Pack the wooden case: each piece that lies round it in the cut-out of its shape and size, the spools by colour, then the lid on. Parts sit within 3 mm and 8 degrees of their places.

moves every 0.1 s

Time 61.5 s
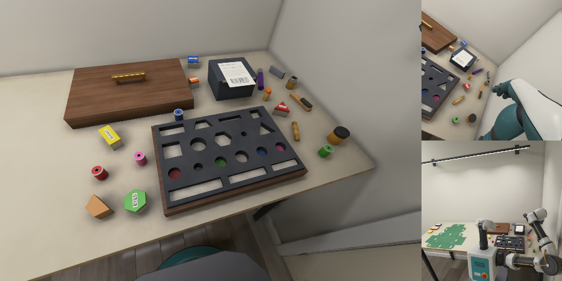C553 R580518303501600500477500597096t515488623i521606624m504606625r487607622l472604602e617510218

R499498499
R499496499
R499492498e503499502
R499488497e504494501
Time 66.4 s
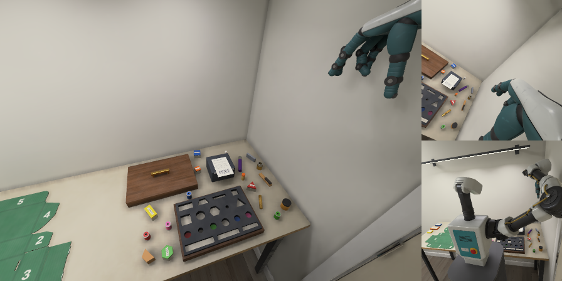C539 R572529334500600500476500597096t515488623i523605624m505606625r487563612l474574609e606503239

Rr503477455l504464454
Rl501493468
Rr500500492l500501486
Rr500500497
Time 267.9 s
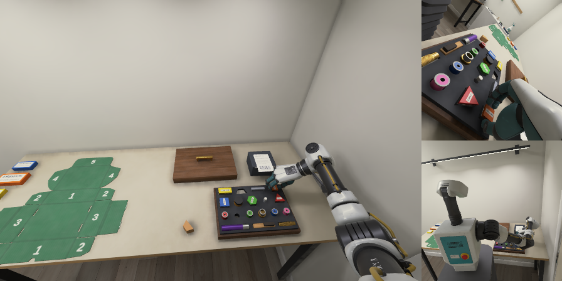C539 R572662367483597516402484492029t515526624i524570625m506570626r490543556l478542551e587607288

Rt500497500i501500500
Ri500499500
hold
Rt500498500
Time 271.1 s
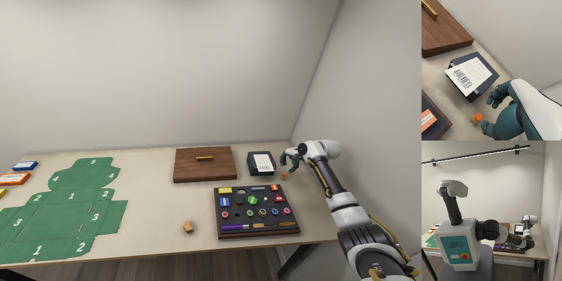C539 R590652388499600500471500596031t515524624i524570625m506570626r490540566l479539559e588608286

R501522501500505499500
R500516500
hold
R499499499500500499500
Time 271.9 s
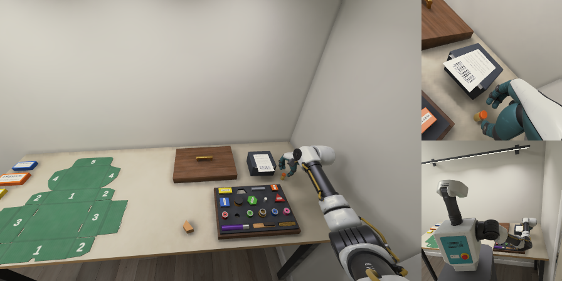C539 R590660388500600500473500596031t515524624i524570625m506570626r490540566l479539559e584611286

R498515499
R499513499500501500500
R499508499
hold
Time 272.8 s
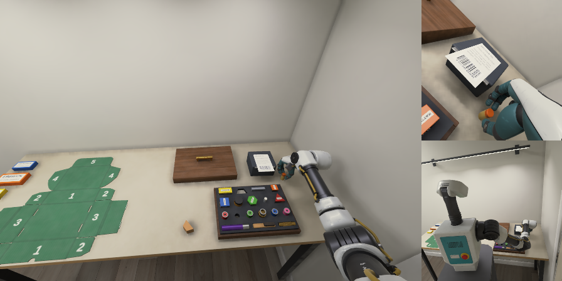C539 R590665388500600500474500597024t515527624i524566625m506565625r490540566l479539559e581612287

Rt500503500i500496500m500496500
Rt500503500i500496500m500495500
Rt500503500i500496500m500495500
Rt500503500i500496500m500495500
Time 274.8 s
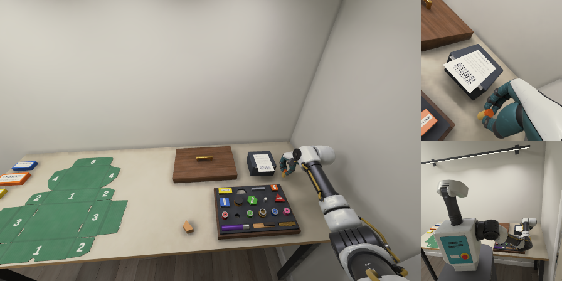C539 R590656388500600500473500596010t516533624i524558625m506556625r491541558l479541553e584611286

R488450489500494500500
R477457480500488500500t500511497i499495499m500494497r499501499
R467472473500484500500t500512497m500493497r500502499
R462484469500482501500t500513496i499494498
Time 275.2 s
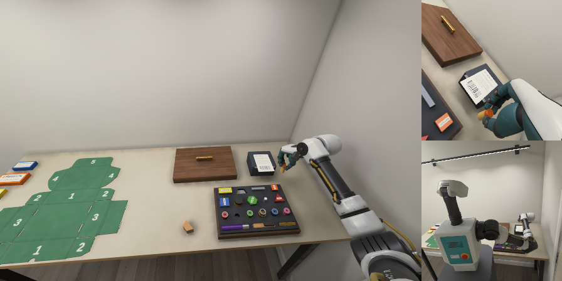C539 R582642381501600500461500592009t516533624i524558625m506556625r490542556l478541551e592607281

R460494467500481501500
R460498467500480501500t499512496
R460499467501480500500
R460499467501480500500
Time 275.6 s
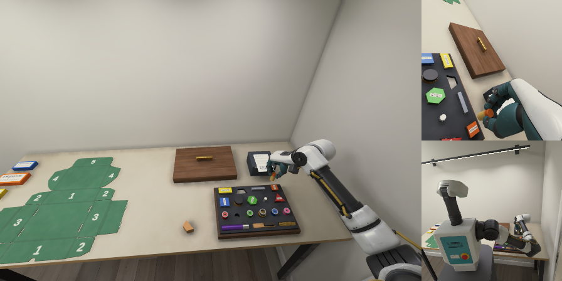C539 R566641369500600501438499578009t515533624i524557625m506557626r490543556l478541551e597607274

R459499467500480500500
R459499468500480501500
R460499469500480501500
R460499468500480500500
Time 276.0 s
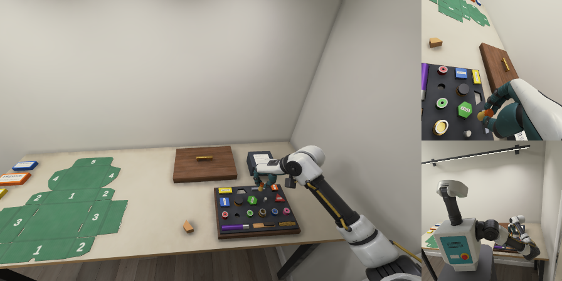C539 R549641355500600502417499555009t515533624i524557625m506557626r490543556l478541551e596610269

R459499468500481500500
R459498468500481500500
R461501469500481500500
R464507471500482500500
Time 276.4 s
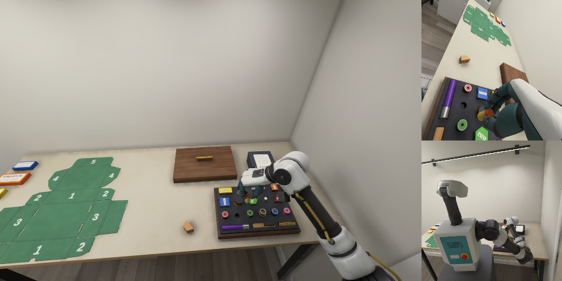C539 R535641344500600503406499535009t515533624i524557625m506557626r490543556l478541551e586620267

R470516477500485500500
R479524484500490500500
R488528491500495500500i499495499m500492496
R495527496
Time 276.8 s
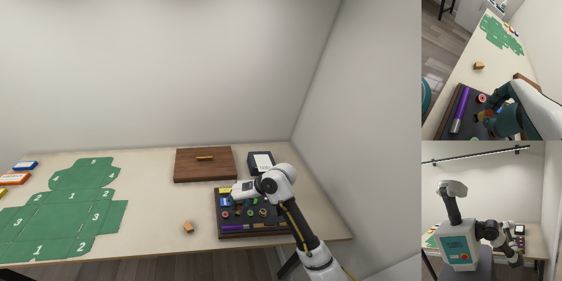C539 R526651336499600503402499520009t515533624i524557625m506557625r490543556l478541551e573628262

R498519499
R499508500
R499501500
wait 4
R499499500
R499499501
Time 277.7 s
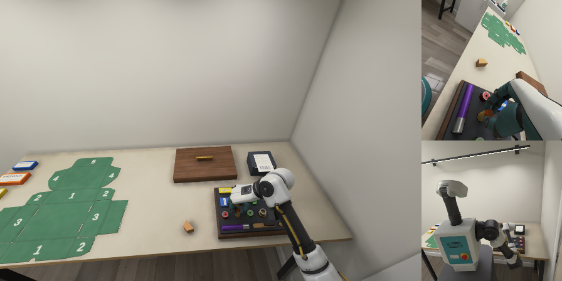C539 R526655336499600503402499520009t515533624i524557626m506557625r490543556l478541551e570630260

hold
hold
hold
R498499499
hold
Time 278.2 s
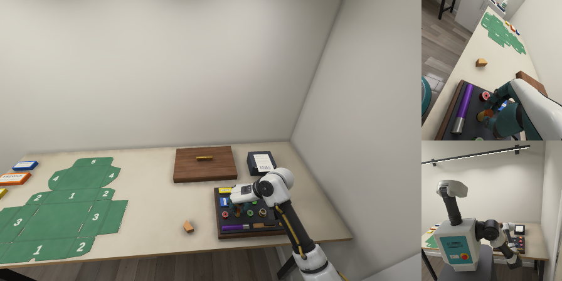C539 R526655337499600503402499520009t515533624i524557626m506557625r490543556l478541551e570630261

R498500499
R499501500
R499502500
R499502500
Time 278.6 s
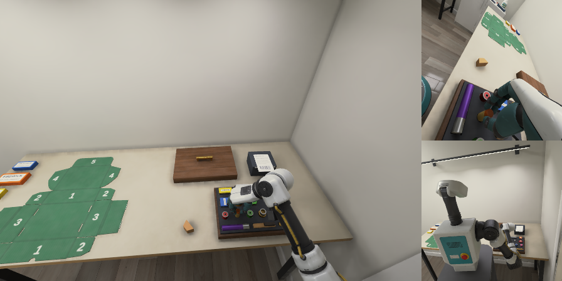C539 R526656337499600503402499520009t515533624i524557626m506557625r490543556l478541551e569630260

R499502500
R499502499
hold
hold
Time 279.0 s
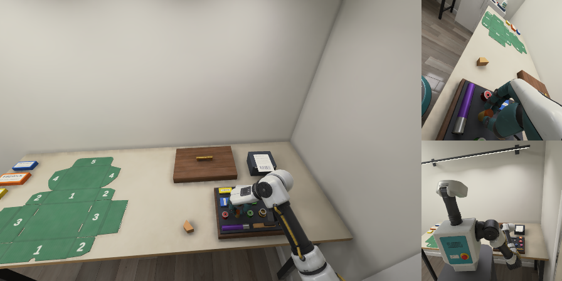C539 R526657337499600503402499520009t515533624i524557626m506557625r490543556l478541551e569630260

hold
R499502500
R499506500
R499509500
R499508500t501509498i499496499m500493497
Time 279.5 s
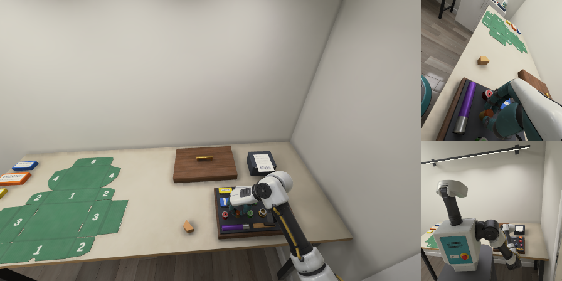C539 R526659337499600503402499520009t515533624i524557626m506557625r490543556l478541551e568631259

R499505500t500503499i500499499m500498499
Rt500499500i500501500m500501500
Rt500497500i500503500m500504500
Rt500496500i500505500m500505500
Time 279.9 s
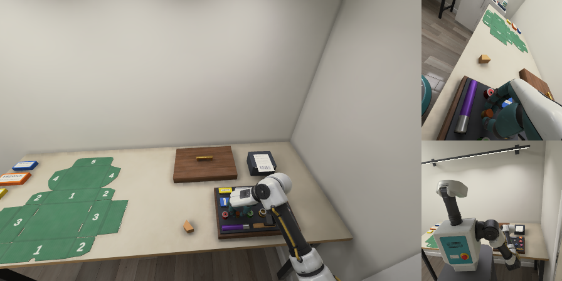C539 R526661337499600503402499520013t515530625i524559626m506558626r490543556l478541551e567631259

Rt500495500i500508500m500508500r500498504l500500503
Rt500499500i500506500m500506500l500499503
Ri500503500m500503500r500498507l501498506
Rr500499504l500499503
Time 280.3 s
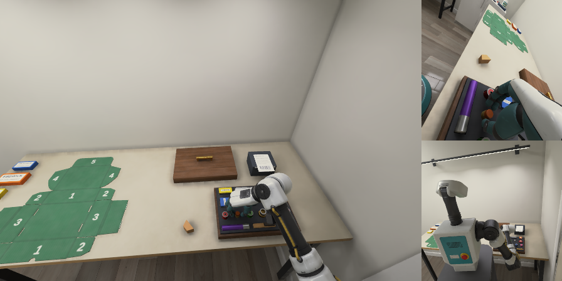C539 R526661337499600503402499520023t515527625i524566625m506566626r490541560l478540555e567631259

Rr500500504
Rr500500502l500500502
Rr500500502
Rr500500502
Rl501500501
R498493499500499499500
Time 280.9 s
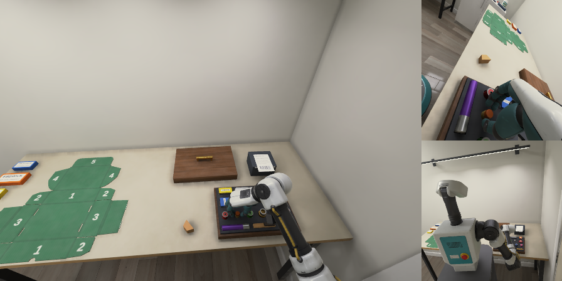C539 R526661337499600503402499520023t515528625i524566625m506566626r490541565l478540558e567631259

R498483499501498500500r500499501l500500501
R496477497503495501500t500493500i500507500m500507500
R493479493505491501500
R490484490507487501500
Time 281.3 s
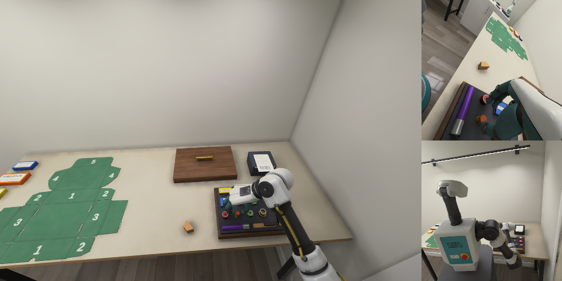C539 R524653335498600508401497511035t515522625i524572625m506572626r490540566l478540559e569630260

R489490490509486501500
R490495491508487501500
R492498493506490501500
R495498496504494501500
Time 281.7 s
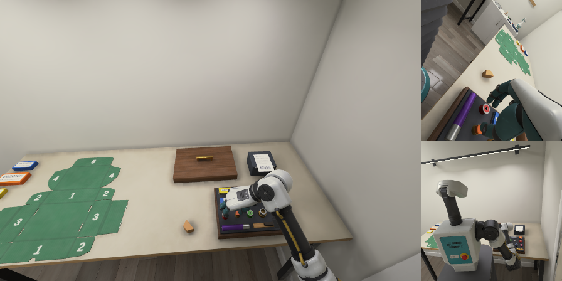C539 R521652332495598517400496494037t515521624i524573625m506573626r490540566l478540559e568631258

hold
hold
hold
B500500504
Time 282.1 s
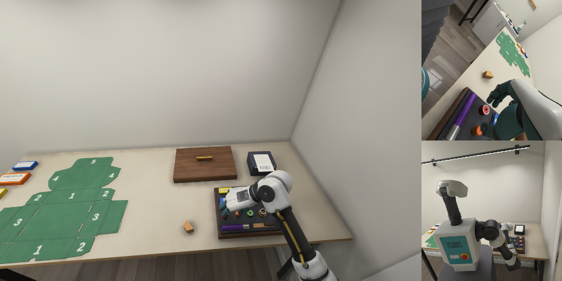C539 R521652332494598518400496493037t515521624i524573625m506573626r490540566l478540559e568631257

B500499516
B500499533
B500499549
B500499561
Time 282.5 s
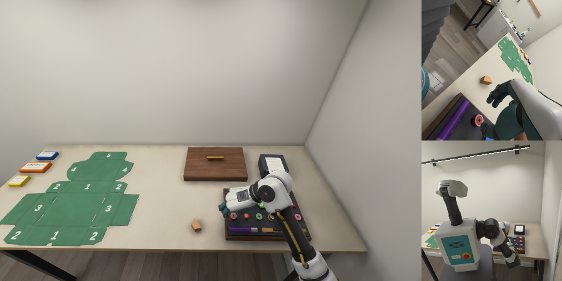C539 R521651332494598518400496493037t515521624i524573625m506573626r490540566l478540559e569631256

B500499569
R498499500 B500498572
B499498571
B499499563
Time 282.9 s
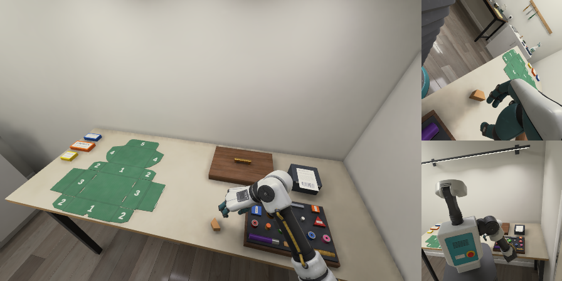C539 R521652332494598518400496493037t515521624i524573625m506573626r490540566l478540559e568631256

B500499551
B500499534
B500500517
hold
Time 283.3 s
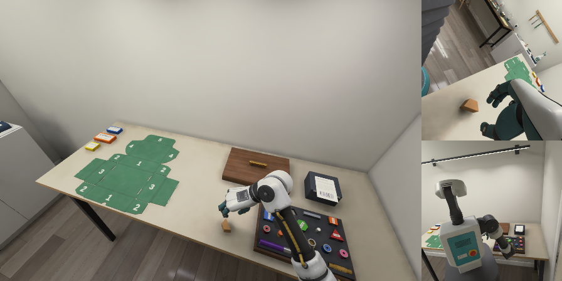C539 R520652332495598518400496493037t515521624i524573625m506573626r490540566l478540559e568631257

R499499499
hold
hold
hold
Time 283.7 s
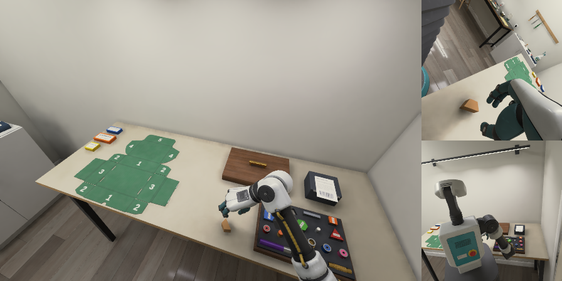C539 R521652332494598518400496493037t515521624i524573625m506573626r490540566l478540559e568631257

hold
R496501498502497500500
R494504496504494500500
R491508493506491500500
R489510492507488500500
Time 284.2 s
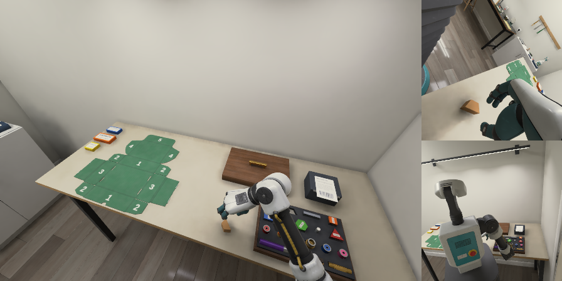C539 R519653331493598521401496488037t515521624i524573625m506573626r490540566l478540559e565632255

R488511491509487499500
R488511492509487499500
R491512493506491499500
R494512496504494499500
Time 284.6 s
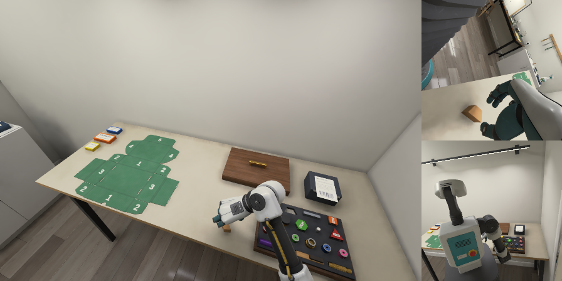C539 R515658328489594531405499469037t515521624i524573625m506573626r490540566l478540559e558635251

R497508498
hold
hold
hold
R499506500
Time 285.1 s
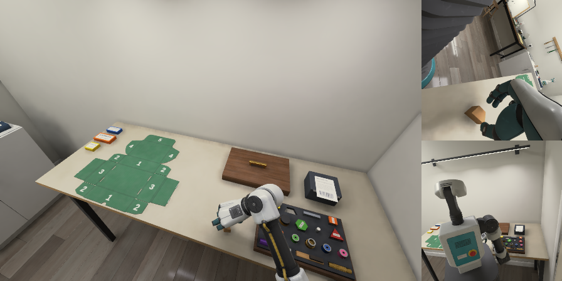C539 R514661328489594532406501467037t515521624i524573625m506573626r490540566l478540559e556635250

R499514500499500501500
R499519500
R499516500
R499510500
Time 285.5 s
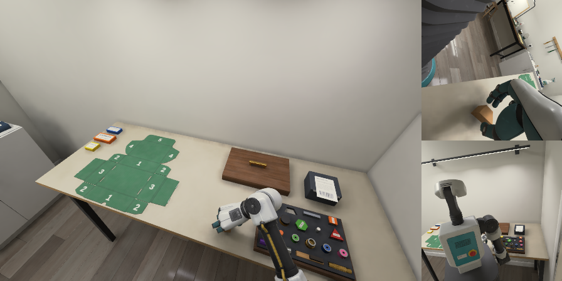C539 R514667328488594532406499467037t515521624i524573625m506573626r490540566l478540559e555635248

hold
hold
Rt500506500i500495500m500494500
hold
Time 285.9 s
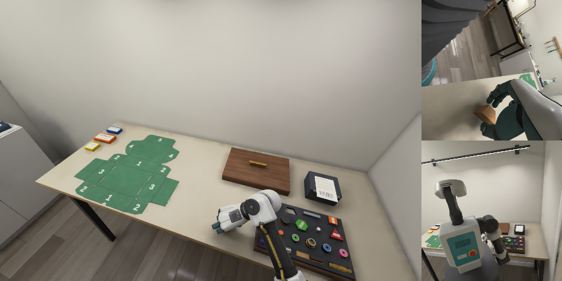C539 R514668328488594532406499467034t515522625i524572626m506571626r490540566l478540559e555635248

Rt500506500i500495500m500494500
Rt500505500i500494500m500494500
Rt500504500i500495500m500494500
Rt500499500i500494500m500499500
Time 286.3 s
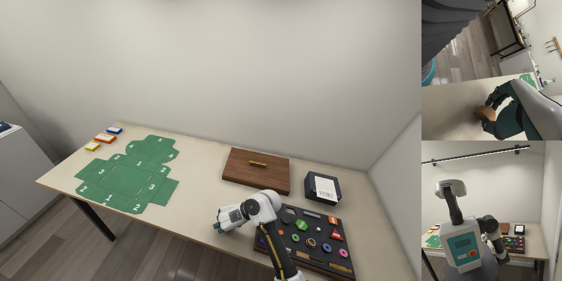C539 R514668328488594532406499467022t515528625i524565626m506565626r490540566l478540559e555635248

Rt500503499i500498500m500498499
Rt501510498i499497499m500496498r500501498l501500499
Rt501515496i499496498m500494497r500500497l501500497
Rt501515496i499495498m499494497r500500497
